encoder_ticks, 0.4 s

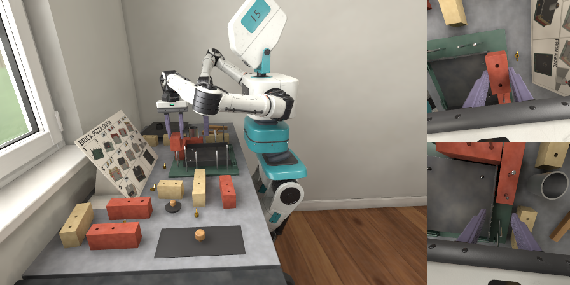R joints 128 25 -117 121 -64 67 83, 340 -81 109, 0 0 -100, -1 -100 0, 59. L joints 102 28 -87 90 101 -98 -27, 478 113 159, 0 0 -100, 100 -1 0, 44. Torso joints 355. Base. Camera 321 1106 521, -1 -93 -37, -100 3 -3
3500,2327,719,3421,1325,2809,2994,59,3210,2365,1057,3073,3195,928,1739,44,355,0,0,2048

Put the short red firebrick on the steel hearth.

3500,2327,719,3422,1325,2809,2995,59,3196,2369,1052,3082,3183,940,1742,34,355,0,0,2048
